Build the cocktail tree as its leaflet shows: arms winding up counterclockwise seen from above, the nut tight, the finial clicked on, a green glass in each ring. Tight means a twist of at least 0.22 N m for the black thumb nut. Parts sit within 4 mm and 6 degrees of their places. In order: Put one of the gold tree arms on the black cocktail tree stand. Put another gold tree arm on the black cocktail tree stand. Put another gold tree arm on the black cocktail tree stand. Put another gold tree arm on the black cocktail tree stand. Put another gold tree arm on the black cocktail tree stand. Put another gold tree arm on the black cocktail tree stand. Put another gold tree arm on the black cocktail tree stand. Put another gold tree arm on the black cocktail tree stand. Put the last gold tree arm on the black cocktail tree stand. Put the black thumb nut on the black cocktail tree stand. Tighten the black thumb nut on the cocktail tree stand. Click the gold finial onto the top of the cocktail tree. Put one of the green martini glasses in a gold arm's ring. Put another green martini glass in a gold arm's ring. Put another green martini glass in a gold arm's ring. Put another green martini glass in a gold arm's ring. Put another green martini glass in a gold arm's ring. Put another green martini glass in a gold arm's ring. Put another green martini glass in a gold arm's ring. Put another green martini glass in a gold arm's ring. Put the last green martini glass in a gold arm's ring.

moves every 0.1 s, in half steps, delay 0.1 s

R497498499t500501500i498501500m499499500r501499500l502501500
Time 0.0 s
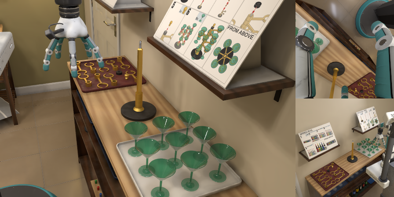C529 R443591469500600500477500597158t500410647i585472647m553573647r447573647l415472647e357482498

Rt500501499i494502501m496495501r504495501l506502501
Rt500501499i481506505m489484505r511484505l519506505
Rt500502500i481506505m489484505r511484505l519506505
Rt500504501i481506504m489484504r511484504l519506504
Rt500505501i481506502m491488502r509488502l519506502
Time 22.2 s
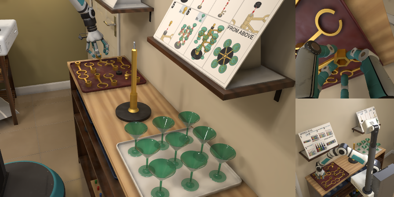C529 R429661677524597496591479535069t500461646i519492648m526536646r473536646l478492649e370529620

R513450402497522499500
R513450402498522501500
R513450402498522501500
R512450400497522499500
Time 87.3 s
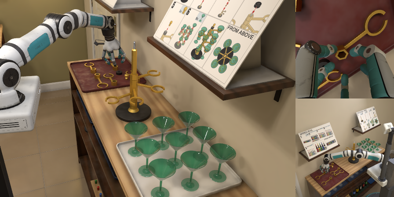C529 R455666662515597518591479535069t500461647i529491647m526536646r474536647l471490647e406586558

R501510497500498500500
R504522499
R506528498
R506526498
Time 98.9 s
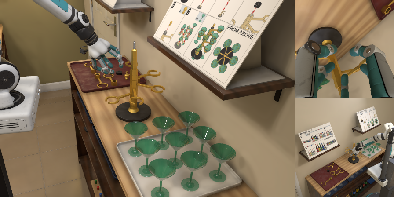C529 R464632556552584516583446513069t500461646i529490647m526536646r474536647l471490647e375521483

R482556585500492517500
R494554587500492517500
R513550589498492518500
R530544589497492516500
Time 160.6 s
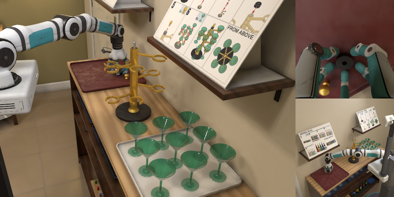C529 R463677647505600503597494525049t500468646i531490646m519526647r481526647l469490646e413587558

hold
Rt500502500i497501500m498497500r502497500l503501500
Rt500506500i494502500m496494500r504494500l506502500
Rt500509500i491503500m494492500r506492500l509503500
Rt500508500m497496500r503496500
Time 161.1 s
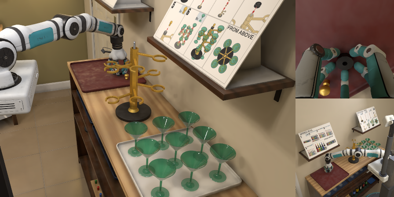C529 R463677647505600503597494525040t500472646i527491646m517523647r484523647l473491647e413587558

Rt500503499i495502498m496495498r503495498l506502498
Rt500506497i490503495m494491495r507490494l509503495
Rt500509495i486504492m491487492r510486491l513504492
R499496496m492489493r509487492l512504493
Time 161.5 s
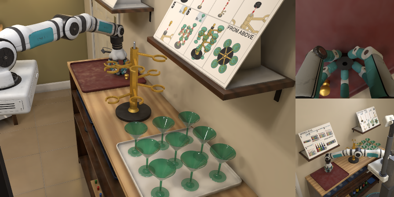C529 R463677647505600503597494525032t500476646i523492646m514519646r486520646l478493646e413587558

Rr509488493l512504494
Ri488505494
hold
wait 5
R496482495
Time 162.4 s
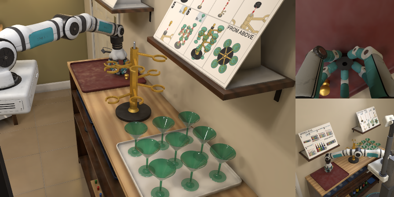C529 R463677647505600503597494525031t500476646i523492646m514518646r486519646l478493645e413587558

R496468495
R488462491
R480466486
R476468487
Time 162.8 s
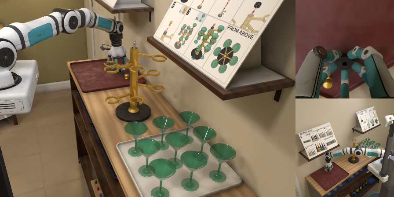C529 R461671646505600503597494525031t500476646i523492646m514518646r486519646l478493645e413580557

R479478489
R488488491
Rt500509495i488506493m493490494l512503494
hold
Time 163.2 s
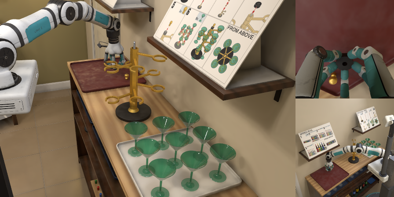C529 R458668645505600503597494525031t500476646i523492646m514518646r486519646l478493645e411571556

hold
R494496483499492498500
R490496467499482498500
R487494452501474497500
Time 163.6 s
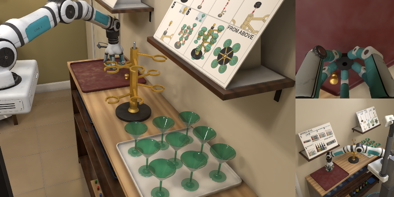C529 R457668643506600503596494529031t500476645i523492645m514519646r486519646l478493645e411569556

R487494441501468496500
R488490436500466494500
R487488435499464496500
R486482433499464496500
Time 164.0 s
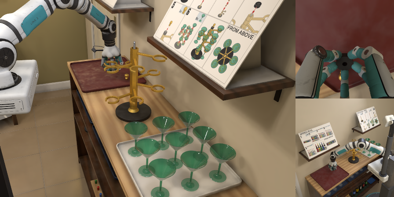C529 R455667630508600505585490551031t500476645i523492645m514519646r486519646l478493645e409553550

R489478434499464496500
R491470433499464496500
R492464431499466496500
R496452429499466496500
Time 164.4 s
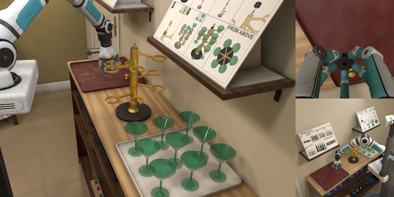C529 R453662616510599507568488573031t500476645i523492645m514519646r486519646l478493645e407539542

R497442429497464497500
R499432428497466497500
R504424428497466497500
R509420431497466497500
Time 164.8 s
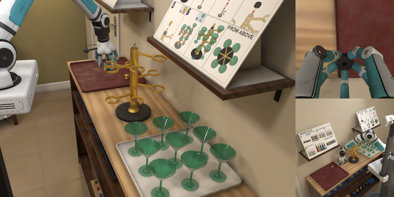C529 R452649601510599508546488588031t500476645i523492645m513519646r486519646l478493645e403525530

R514420433497466499500
R517420436496464499500
R520418439496464499500
R524418442497464499500
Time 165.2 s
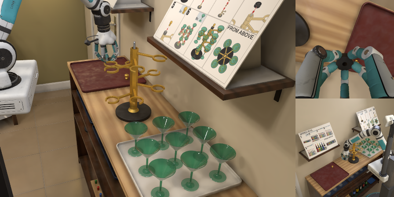C529 R456632587509599509520489597031t500476645i523492645m513519646r486519646l478493645e398514515

R529420445497464497500
R532422448495464498500
R535424449496464499500
R536428447496466499500
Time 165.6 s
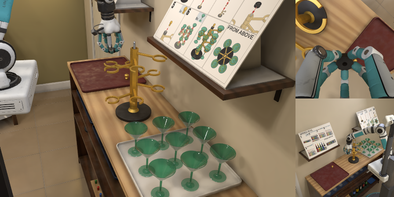C529 R462614575508599509492491599031t500476645i523492645m513519646r486519646l478493645e394508503

R537432444494466500500
R541434443494464500500
R544440439494464500500
R547446436494464500500
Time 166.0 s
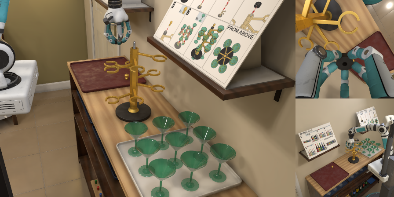C529 R471600563505600508466495594031t500476645i523492645m513519646r486519646l478493645e392506497

R548450434492466501500
R548454434492466503500
R549460435492466503500
R545466441492470503500
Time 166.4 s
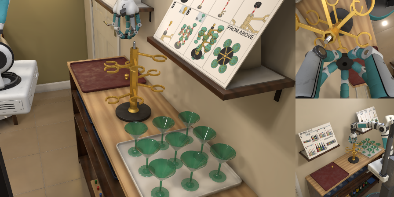C529 R482589548502600504442498582031t500476645i523492645m513519646r486519646l478493645e395506494

R537474448494474502500
R523492464496482501500
R512508481498492501500
R504510492i488506494l511503495
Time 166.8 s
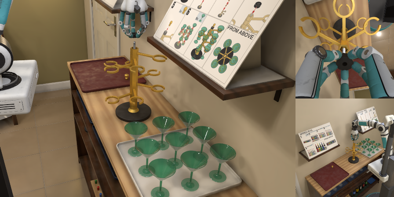C529 R489586539500600500429499571031t500476645i523492645m513519646r486519646l478493645e399507493

R499502496
R497498497499500498500
hold
hold
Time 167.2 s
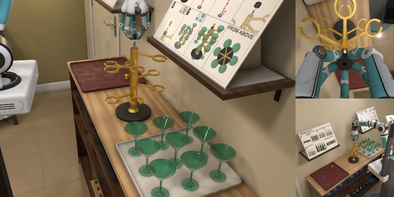C529 R489587539500600500429500570031t500476645i523492645m513519646r486519646l478493645e399507493

R499504496
R499510496
R499512496
R499512496
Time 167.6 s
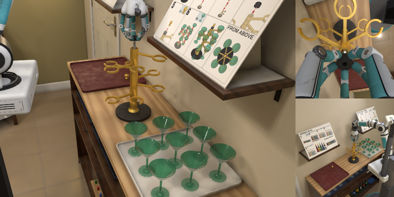C529 R489589539500600500429500570031t500476645i523492645m513519646r486519646l478493645e399507493

R497510497
R497508497
R499504498
R499504498
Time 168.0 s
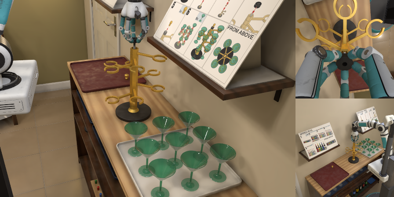C529 R489591539500600500429500570031t500476645i523492645m513518645r486519646l478493645e400507493

hold
hold
R495504498
R493502498
hold
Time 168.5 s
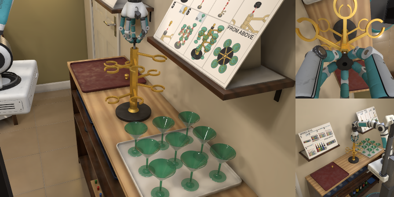C529 R489591539500600500429500570031t500476645i523493645m513519645r486519646l478493645e400508493

Rm494490495r510489493
hold
hold
R497508497
R497516497
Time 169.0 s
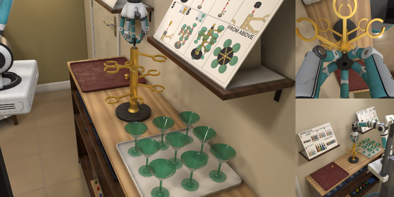C529 R489592539500600500429500570031t500476645i523493645m513519646r486519646l478493646e399507493

R497520497
R497520499
R497512499
hold
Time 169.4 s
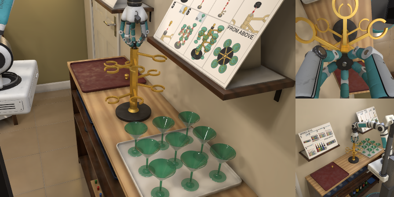C529 R489596539500600500429500570031t500476645i523492645m513519646r486519646l478493645e400508494

R497498497
hold
R497498497500508500500i489506495m495491496r510490494l511504495
R497498497500544500500
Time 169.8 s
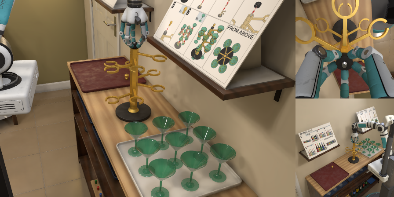C529 R489596539500600500430500571031t500476646i523492645m513518645r486519646l478492646e401508494

R497498497500584500500i490506495m495493496r509491494l510504495
R497500497500602500500t500509496
R497500497500606500500l509503495
R495498498500608500500i491506496m495493497r508491495l509502496
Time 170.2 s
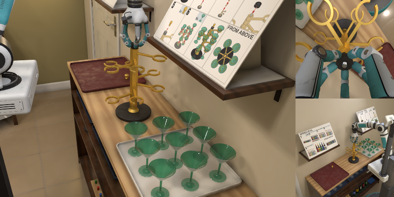C529 R489596539500600500483500599031t500476645i523492646m514518645r486520646l478493646e401508494

R495498498498608501500
R495500498498606501500
R495500498500606500500
R495500498500606500500
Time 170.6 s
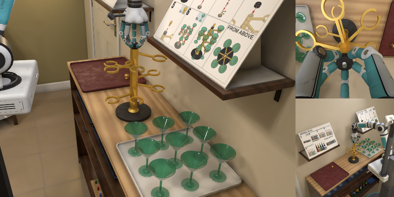C529 R489596539500600500560500580031t500476645i523492646m513519646r486520646l477493646e401508494

R497500497500606500500
R497500497501606502500t500507497
R495500498501606502500
R495500498500606500500
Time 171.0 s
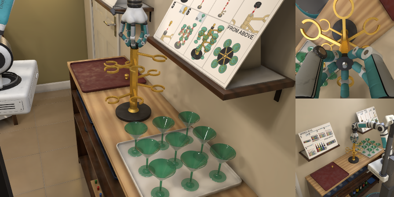C529 R489596539500600500599500513032t500476646i523492646m514519646r486520646l477493646e401508494

R495500498500608500500
R496500499501608502500
R497500499501606502500r507490494l509501496
R497500497501606502500
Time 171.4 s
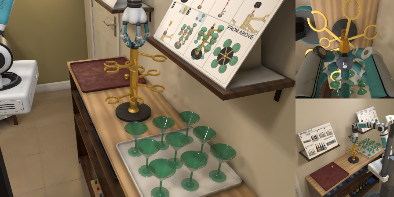C529 R489596539501600500578499437032t500476646i523493646m514519646r486520646l478493646e401508494

R497500497500606500500
R497500499500606500500
R496500499501606502500
R497500497503604501500
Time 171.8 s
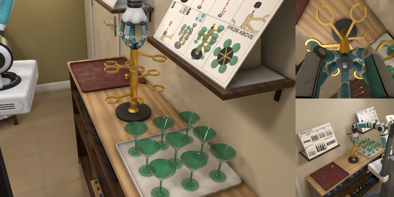C529 R489596539501600499508499400032t500476646i523492646m514519646r486520646l478493646e401508494

R497500497502604499500
R497500497500606500500
R497500499501598502500
R497500499500560500500i491507495m494494496r506490495l509501496
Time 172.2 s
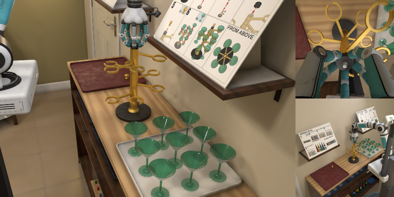C529 R489596539500600499435500424031t500476646i523492646m514518646r486520646l478493646e401508494

R497500497502522499500
hold
hold
Rt500504498i495503498m497497499r503495498l504501498
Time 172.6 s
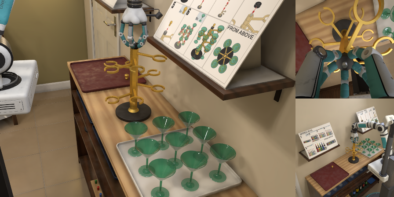C529 R489596539500600500422500437033t500475646i524492646m514519646r486520646l477492646e401508494

Rt500501500i500500501m500500501r501500500l500501500
Rt500499500i501500500m501500500r500501500l499500500
Rm501501500r500501500
Rt500499499i501500499
Rm501501500r499501500l499499500
Rt500497500i502500500m501502500r498502500l497499500
Ri502500500
Ri502500500r499501500
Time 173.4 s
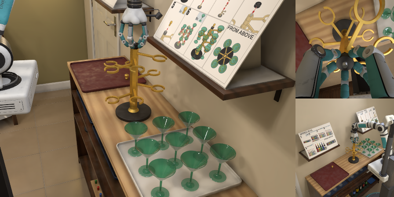C529 R489597539500600500422500437038t500472646i526491646m516521646r484522646l475492646e401508494

Rm501501500
R499498498500476500500m501502500r499501500l498500500
R499498498500434500500
R497498497500408500500t500499500
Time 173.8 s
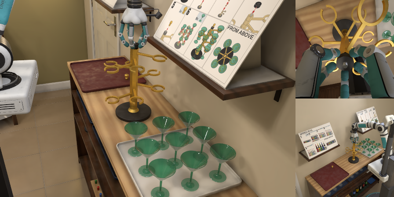C529 R489597539500600500432500427041t500471646i528491646m517523646r483523646l473491646e401508494

R497498497500400500500i501500501l499499501
R499496496500398500500r499501501
R499498496500396500500
R499498496500398500500
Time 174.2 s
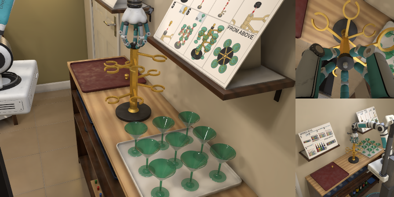C529 R489597539500600500502500400043t500470646i529491647m517524646r482524646l472491647e401508494

R499498498500398500500
R499498498500398500500
R497498497500398500500
R497498497500398500500
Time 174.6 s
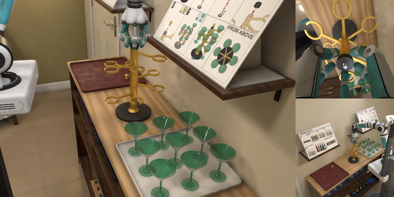C529 R489597539500600499572500430043t500470646i529491647m517524646r482524647l472490647e401508494

R499498496500398500500
R499498496500398500500
R499498498500398500500
R499498498500396500500
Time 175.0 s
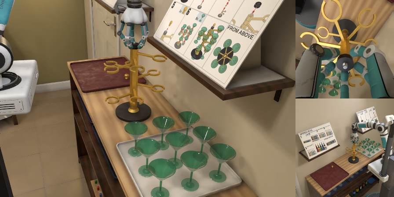C529 R489597539500600500600500501043t500470646i529491647m517524646r482524647l472490647e401508494

R497498497500396500500
R497498497500398500500
R499498496500398500500
R499498498500398500500
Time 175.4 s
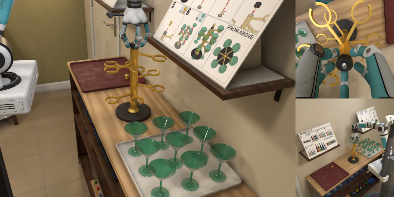C529 R489597539500600500570500572043t500470646i529491647m517524646r482524647l472490647e401508494

R499498498500398500500
R497498497500398500500
R497498497500398500500
R499498496500398500500
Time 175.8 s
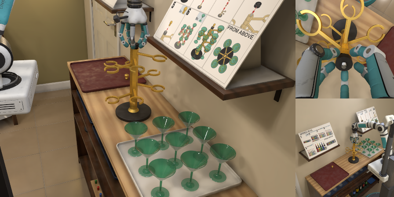C529 R489597539500600500499500600043t500470646i529491647m517524646r482524647l472490647e401508494

R499498496500398500500
R499498496500398500500
R499498496500398500500
R497498499499398498500
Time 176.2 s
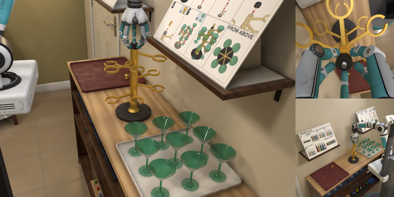C529 R489597539500600500429500570043t500470646i529491647m517524646r482524647l472490647e401508494

R497498499499398498500
R497498497500398500500
R499498496500398500500
R499498496500420500500
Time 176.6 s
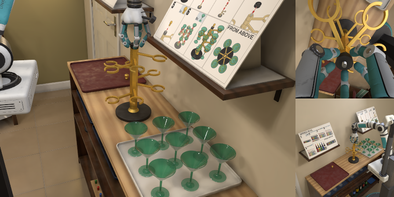C529 R489597539500600499400500500043t500470646i529491647m517524646r482524647l472490647e401508494

R499498496500462500500
hold
hold
hold
hold
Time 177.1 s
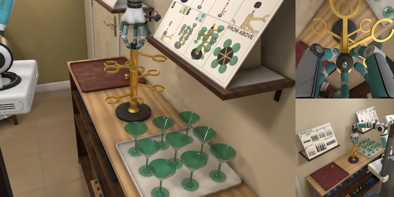C529 R489597539500600499403500474043t500470646i529491647m517524646r482524647l472490647e401508494

hold
R497500499
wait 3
Rt500502501i496501500m498498501r503497500l504502500
Rt500506501i494501500m498497501r504495500l505502500
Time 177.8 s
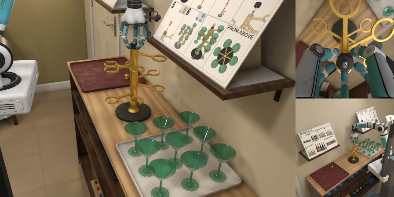C529 R489597539500600499403500474043t500470646i529491647m517524646r482524647l472491647e401508494

Rt500504500i494502499m497496500l505502499
Rt500506500i494502500m496495500r504495500l506502500
Rt500503498i496501498m498497498r502497498l503501498
Rt500506497i492502496m496493496r504494496l507502496
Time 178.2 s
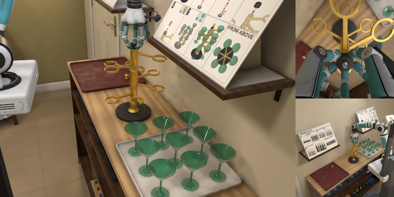C529 R489597539500600499403500474033t500475647i524492648m515521648r486519647l476492647e401508494

Rt500506497i490503495m495492495r504494496l509503495
hold
R499496498502522499500l508502497
R499496498502566499500
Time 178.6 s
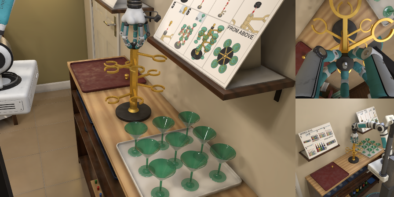C529 R489597539500600499403500476032t500475646i524492647m514520646r487518646l477493646e401508494

R499496496500596500500l507502497
R499496496500604500500
R497496497500604500500t500508496i489503494m494491495r504493496l510503495
R497496497500604500500i487504494m493490495r505492496l511503495
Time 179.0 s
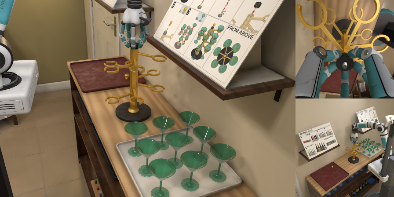C529 R489597539500600499411501545032t500475646i523492647m514520646r487518646l477493646e401508494

R497496497500604500500i488504494
R497496497502604499500
R497496497502604499500r505493496
R497496497500604500500
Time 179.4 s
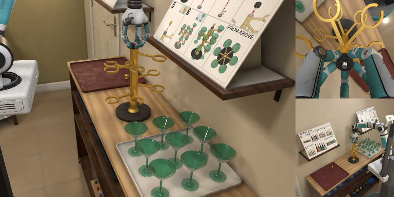C529 R489597539501600500469500595031t500475646i523492646m514520646r487518646l477492646e401508494

R497496497501606502500
R495496498501606502500
R495496498500604500500
R495496498500604500500m495489494l512503494
